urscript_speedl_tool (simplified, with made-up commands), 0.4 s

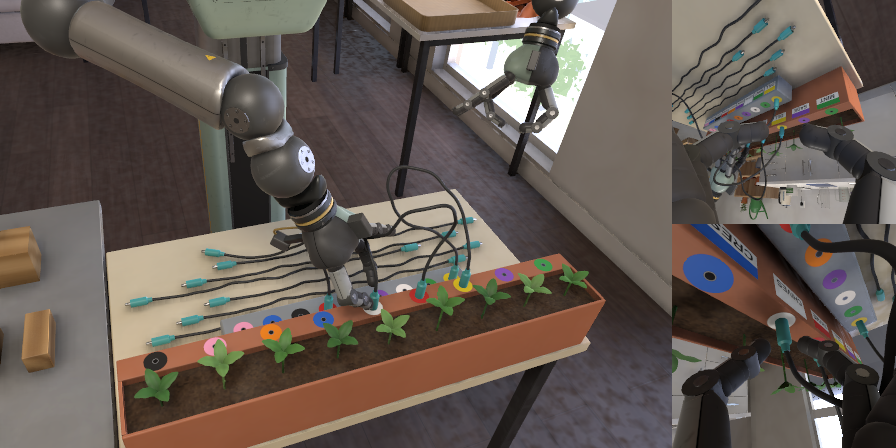R 82 561 528, 53 85 -4, 23 -10 97, 23, tips 0 -21 145, 23 106 125, 0 20 147, -23 103 129. L 347 466 845, -20 87 -45, 92 1 -40, 24, tips 0 22 129, 23 -102 130, 0 -20 131, -23 -100 131. Base. Camera 711, 4 64 77, 100 -7 0

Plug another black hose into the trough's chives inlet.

right: speedl(in_tool([0.003, -0.001, -0.144, 0.00, 0.00, 0.00]), a=5)
right: rq_move(211)
right: set_thumb([0.000, 0.000, 0.000])
right: set_index([0.000, -0.003, 0.003])
right: set_middle([0.000, 0.000, 0.000])
right: set_ring([0.000, 0.000, 0.000])
left: speedl(in_tool([0.000, 0.000, 0.000, 0.00, 0.00, 0.00]), a=5)
left: rq_move(206)
left: set_thumb([0.000, 0.000, 0.000])
left: set_index([0.000, 0.000, 0.000])
left: set_middle([0.000, 0.000, 0.000])
left: set_ring([0.000, 0.000, 0.000])
set_base([0.000, 0.000, 0.000])
